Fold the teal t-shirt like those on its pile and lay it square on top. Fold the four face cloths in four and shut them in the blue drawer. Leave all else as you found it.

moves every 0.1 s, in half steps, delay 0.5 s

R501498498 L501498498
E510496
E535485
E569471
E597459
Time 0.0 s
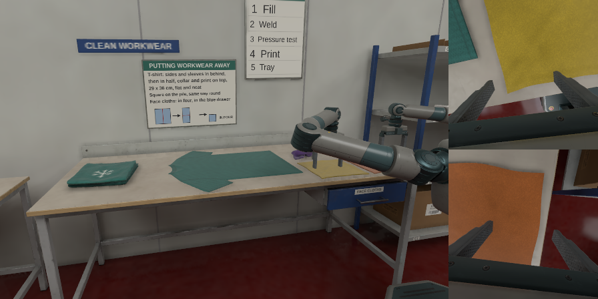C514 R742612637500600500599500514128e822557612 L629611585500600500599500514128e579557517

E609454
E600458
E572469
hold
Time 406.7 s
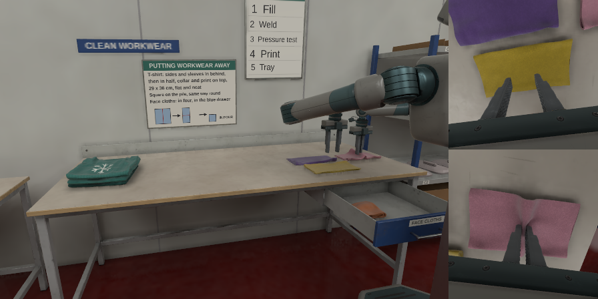C514 R707614662500600500598500520009e774536610 L645599612500600499598501520049e577537562

R500426498
R502432498
R503448497
R502460498
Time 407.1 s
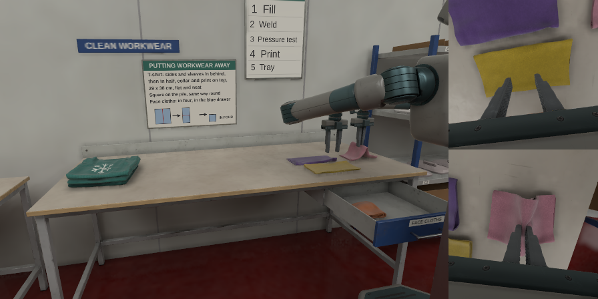C514 R707600663500600500598500520009e775530611 L645599612500600499598501520049e577537562

R501476496
hold
hold
R500498498
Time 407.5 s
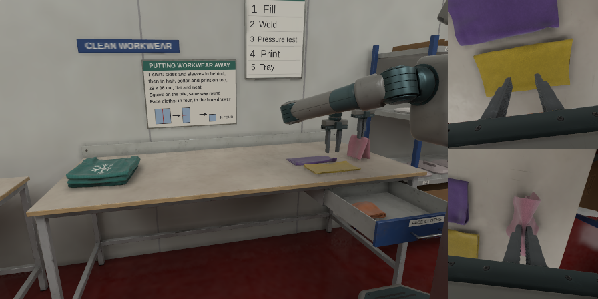C514 R707589663500600500598500520009e776524612 L645599612500600499598501520049e577537562

hold
hold
hold
hold
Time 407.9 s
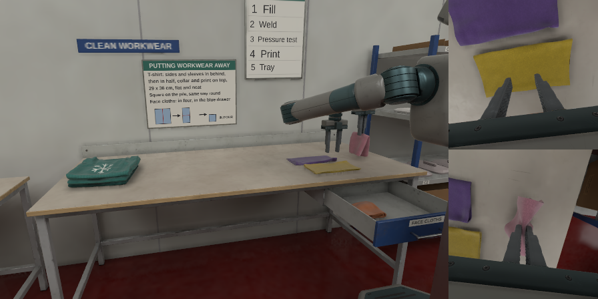C514 R707586662500600500598500520009e776522612 L645599612500600499598501520049e577537562

hold
R501498486
R500496471
R498496451
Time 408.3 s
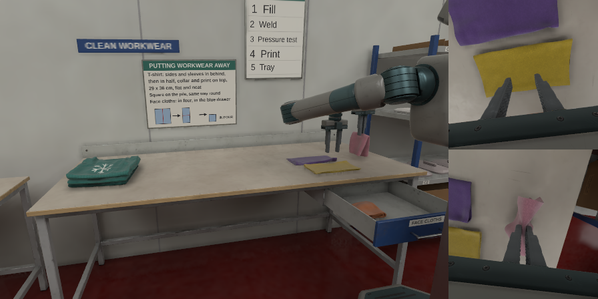C514 R707586662500600500598500520009e776522612 L645599612500600499598501520049e577537562

R498494432
R496494413
R495494401
R494496394e526510493
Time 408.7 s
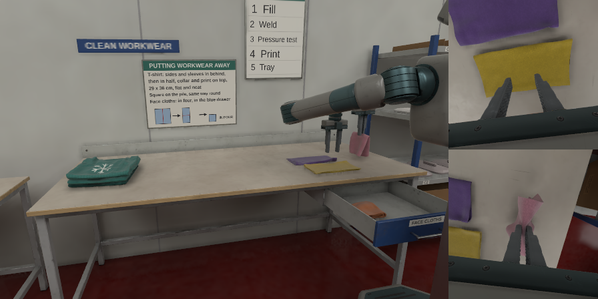C514 R707586661500600500598500520009e777523612 L645599612500600499598501520049e577537562

R493498392498500500500e522506494
R493498392
R491498392
R491498392
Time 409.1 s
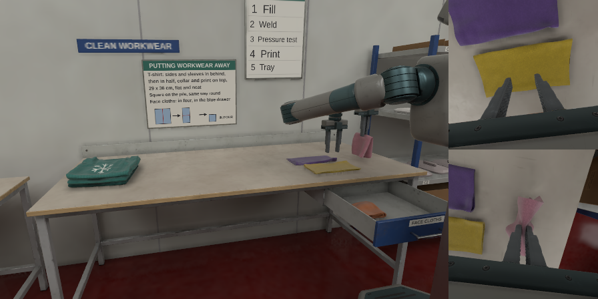C514 R706585648500600501598500520009e783524611 L645599612500600499598501520049e577537562

R491498392
R491498392
R491498392
R489500389
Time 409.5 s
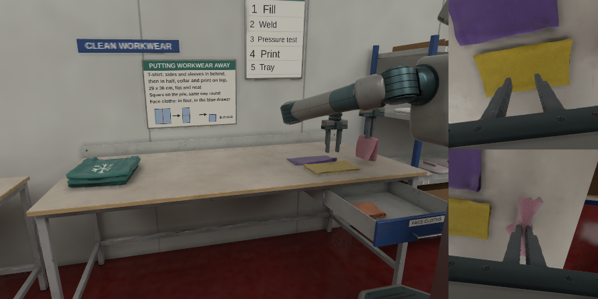C514 R704585630500600501598500520009e787526610 L645599612500600499598501520049e577537562

R486500386
R482502384
R481504381e457498509
R482506384e452482512
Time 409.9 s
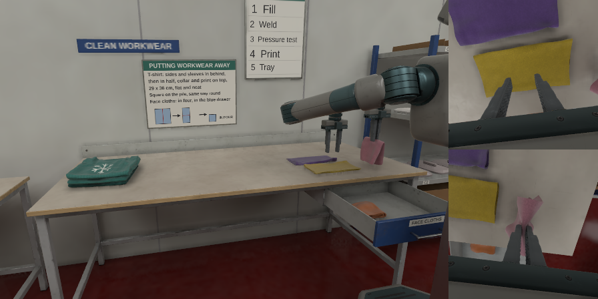C514 R702585612500600501598500520009e787528609 L645599612500600499598501520049e577537562

R483508388e448486511
R488510395
R492514404
R500524416
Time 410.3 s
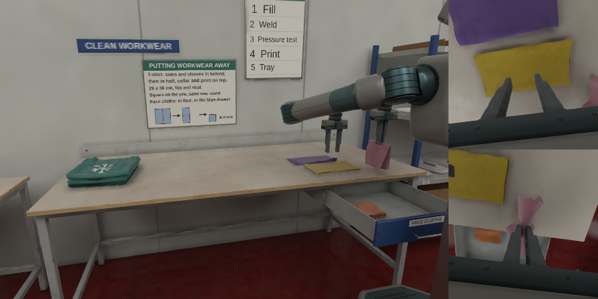C514 R700586593500600501598500520009e781530610 L645599612500600499598501520049e577537562

R506538426498500502500
R512564435497500503500
R519586441
R522598454497500505500
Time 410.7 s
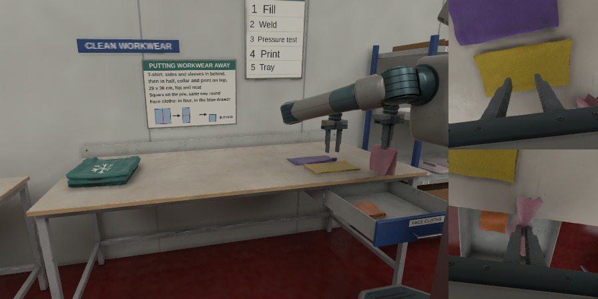C514 R697588576500600501598500520009e772530611 L645599612500600499598501520049e577537562

R527600469498500508500
R538594486497500516500
R551586501495500523500
R567574513494500527500e686540428
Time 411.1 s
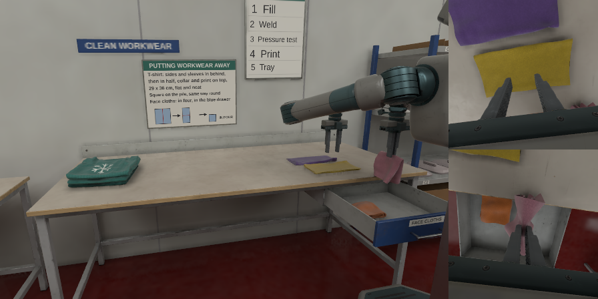C514 R698597564499600500598501520009e769539609 L644599612500600499598501520049e577537562

R576564519495500532500e699518414
R576550519495500534500
R570536517494500536500
R562526516491500539500
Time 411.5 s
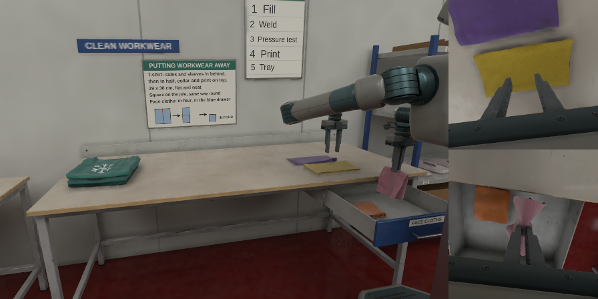C514 R703614561492600497598509520009e783552602 L644599612500600499598500520049e577537562

R558520515491500539500
R552514513492500537497
R546508512493500533500
R534504512494500527500
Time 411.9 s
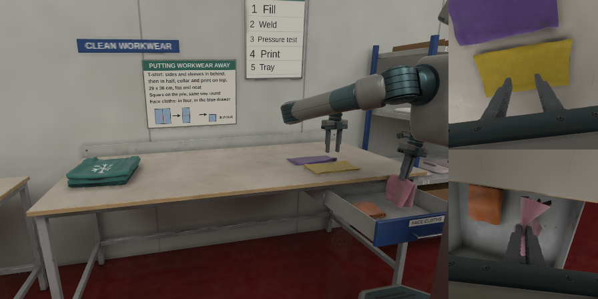C514 R716624564473596494594527519009e816553587 L645599612500600499598501520049e577537562

R525500507498502520500
R513498505499502512500
hold
hold
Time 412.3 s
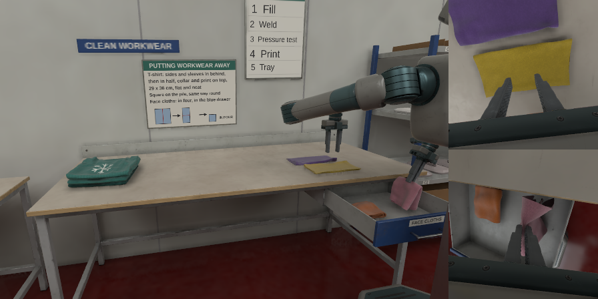C514 R725627566454588489586548518008e838545571 L645599612499600499598501520049e577537562

hold
hold
hold
hold
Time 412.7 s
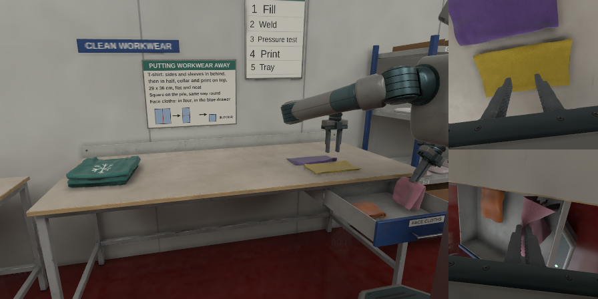C514 R729627567446583489581556517008e844541565 L645599612499600499598501520049e577537562

hold
hold
hold
hold
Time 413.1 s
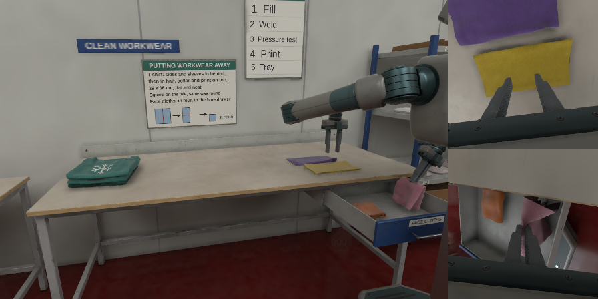C514 R729627567446583489581556517008e844541565 L645599612499600499598501520049e577537562

hold
hold
hold
hold
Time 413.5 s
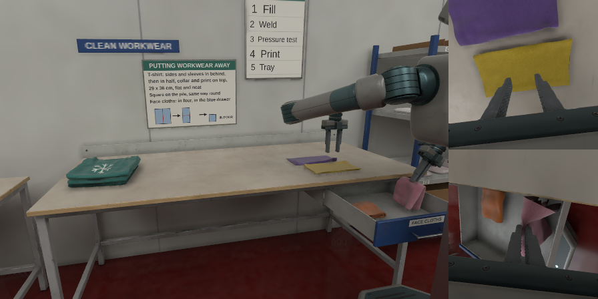C514 R729627567446583489581556517008e844541565 L645599612499600499598501520049e577537562

hold
hold
hold
hold
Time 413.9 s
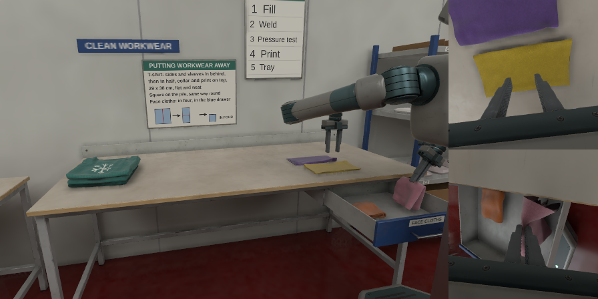C514 R729627567446583489581556517008e844541565 L645599612499600499598501520049e577537562

hold
hold
hold
hold
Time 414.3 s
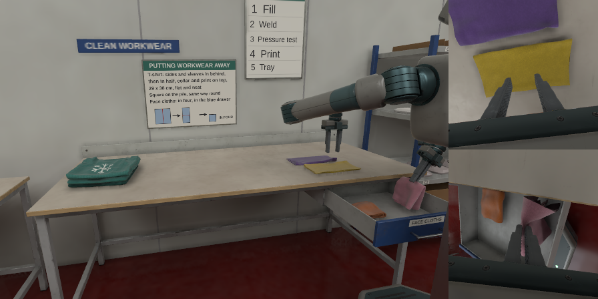C514 R729627567446583489581556517008e844541565 L645599612499600499598501520049e577537562

hold
R498506500500500498500
R498514500501500496500
R496524501502500490500
R492530500503500486500
R484532497505500477500e446536543
R475530493509500467500e422550559
R467526493511500459500
R465524492511500457500
R465524492511500457500
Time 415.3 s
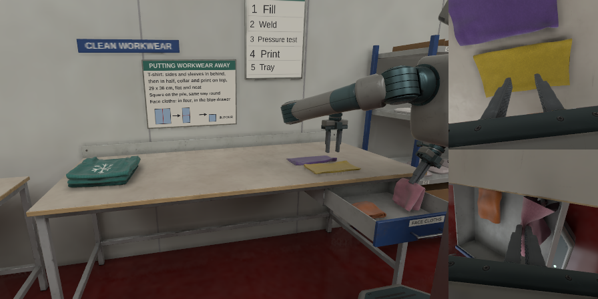C514 R728631568449586489584552517008e842544567 L645599612499600499598501520049e577537562

R467524491509500457500
R467524491509500457500
R467524493509500457500
R467524491511500457500
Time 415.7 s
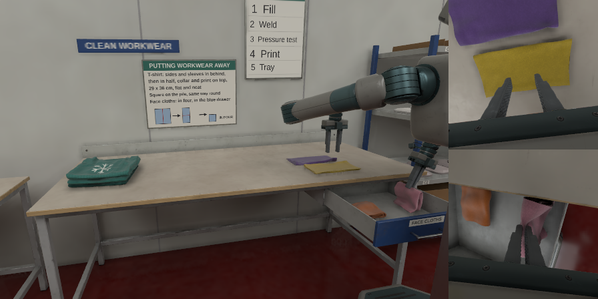C514 R723636567468594493593533519007e827553578 L645599612499600499598501520049e577537562

R467524491511500457500
R467524491511500457500e347534524
R467526491509500457500e347528518
R467526491509500457500e345516515
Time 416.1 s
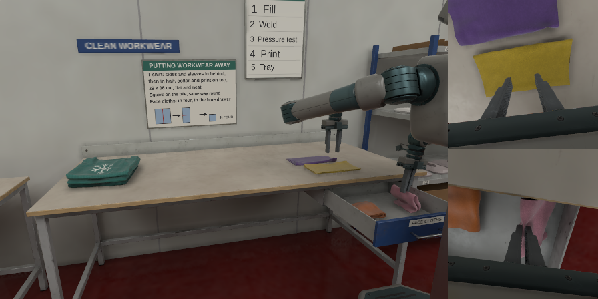C514 R718640566492600498598508520007e804563588 L645599612499600499598501520049e577537562

R467528491509500457500e344504511
R467526491509500459500e343492507
R467526491509498459500e345488499
R465526492510498461500e351486490
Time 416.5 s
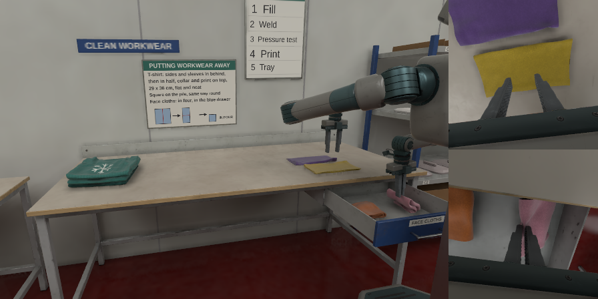C514 R712645564517599503597483520007e779569593 L645599612499600499598501520049e577537562

R465524490510500463500e357486479
R467522493509500467500e371484474
R469518493506500473500e386484471
R475512493505500479500e414492473
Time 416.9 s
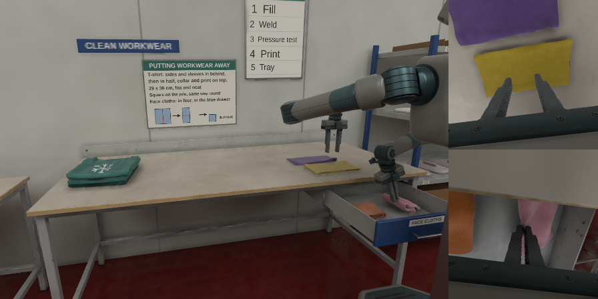C514 R706650563541591508589458519007e753569594 L644599612500600499598501520049e577537562

R481506494503500484500
hold
R497500497
R500500498
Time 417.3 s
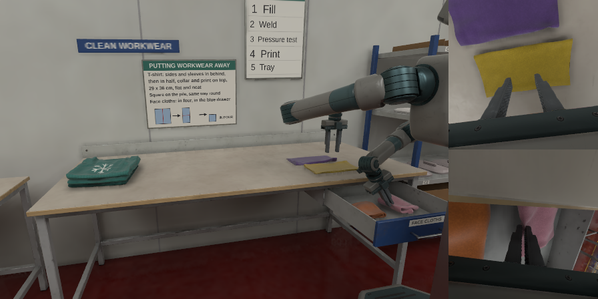C514 R701654562559580512578440516006e730567591 L644599612500600499598501520049e577537562

hold
hold
hold
hold
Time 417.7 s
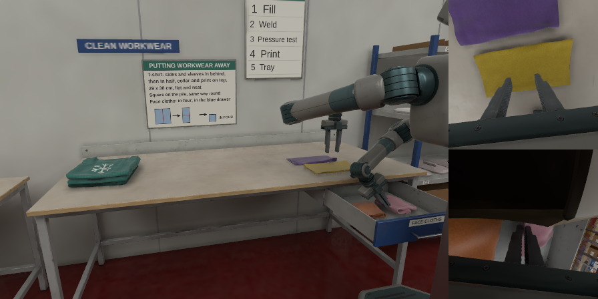C514 R698655562564575513574434515006e722567588 L644599612500600499598501520049e577537562

hold
R504500501
hold
R504500501
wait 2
R506492499499500504500
R510484500498500508500
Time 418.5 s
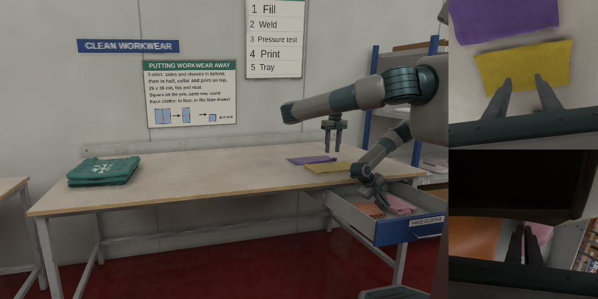C514 R698656562564576513574434516006e722567588 L644599612500600499598501520049e577537562

R518474502497500514500
R522466503496500518500
R528456504495502523500
R532450505494502527500
R534444505494502529500
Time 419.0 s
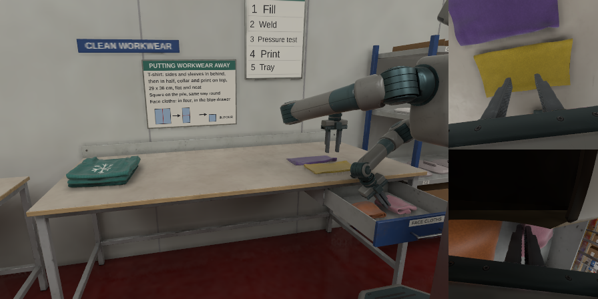C514 R699655562563577513575436516006e724567589 L644599612500600499598500520049e577537562

R534442505493500531500e594452547
R533442507494500529500e597450544
R536444506493500531500e605452537
R538448506493500531500
